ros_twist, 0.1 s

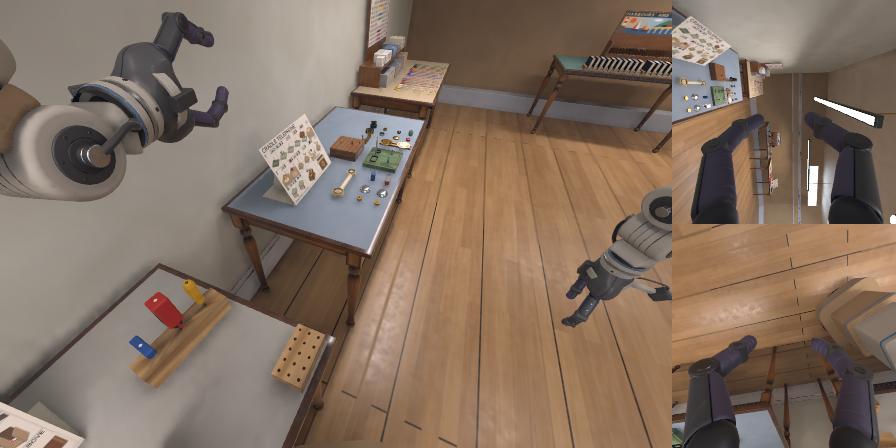R 358 -555 271, -1 -1 -100, -75 67 0, 64, tips 0 -41 146, 0 40 146. L 511 130 723, 97 -24 -1, 1 1 100, 47, tips 0 32 146, 0 -31 146. Base. Head -4 44. Camera 98 -9 822, 72 -5 -70, -7 -100 0

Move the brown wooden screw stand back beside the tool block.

right_twist: {linear: {x: -0.003, y: 0.002, z: 0.003}, angular: {x: 0.00, y: 0.00, z: 0.00}}
right_gripper: {position: 0.064}
right_thumb: {thumb_x: 0.000, thumb_y: 0.000, thumb_z: 0.000}
right_index: {index_x: 0.000, index_y: 0.000, index_z: 0.000}
left_twist: {linear: {x: -0.001, y: 0.005, z: -0.001}, angular: {x: 0.00, y: 0.00, z: 0.00}}
left_gripper: {position: 0.046}
left_thumb: {thumb_x: 0.000, thumb_y: 0.000, thumb_z: 0.000}
left_index: {index_x: 0.000, index_y: 0.000, index_z: 0.000}
cmd_vel: {linear: {x: 0.014, y: 0.002}, angular: {z: -0.21}}
head: {pan: 0.00, tilt: 0.00}
